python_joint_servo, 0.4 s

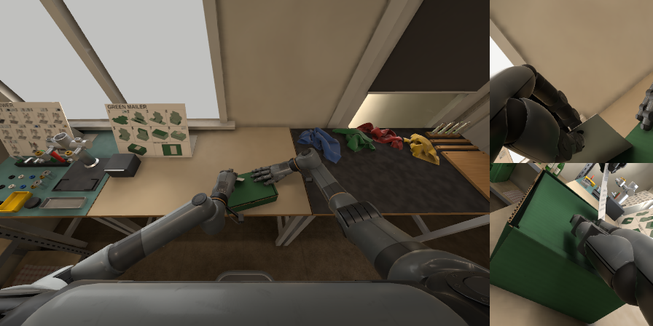R joints 32 19 -12 33 -100 78 65, 555 -133 840, 0 25 -97, -6 97 25, 28, tips 58 103 74, 33 143 96, 6 153 101, -22 145 96. L joints 5 41 -47 123 140 48 -107, 494 48 965, 63 -11 -77, -75 15 -64, 0, tips 17 -40 122, 24 -52 124, 6 -52 124, -13 -49 121. Torso joints 800. Base. Head 0 52. Camera 124 0 1548, 62 0 -79, 0 -100 0
right.servo_j([0.567, 0.326, -0.203, 0.572, -1.742, 1.368, 1.139])
right.gripper.move(0.028)
right.move_thumb(0.058, 0.103, 0.074)
right.move_index(0.033, 0.143, 0.096)
right.move_middle(0.006, 0.153, 0.101)
right.move_ring(-0.022, 0.145, 0.096)
left.servo_j([0.079, 0.711, -0.826, 2.145, 2.447, 0.843, -1.862])
left.gripper.move(0.000)
left.move_thumb(0.017, -0.040, 0.122)
left.move_index(0.024, -0.052, 0.124)
left.move_middle(0.006, -0.052, 0.124)
left.move_ring(-0.013, -0.049, 0.121)
torso.move(0.800)
base.move(0.000, 0.000, 0.000)
head.move(-0.001, 0.908)

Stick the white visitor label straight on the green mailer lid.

right.servo_j([0.561, 0.358, -0.208, 0.615, -1.745, 1.388, 1.175])
right.gripper.move(0.025)
right.move_thumb(0.059, 0.103, 0.074)
right.move_index(0.033, 0.142, 0.096)
right.move_middle(0.006, 0.146, 0.109)
right.move_ring(-0.022, 0.144, 0.097)
left.servo_j([0.077, 0.632, -0.842, 2.168, 2.349, 0.939, -1.883])
left.move_thumb(0.018, -0.049, 0.119)
left.move_index(0.023, -0.045, 0.120)
left.move_middle(0.006, -0.048, 0.122)
head.move(-0.002, 0.908)
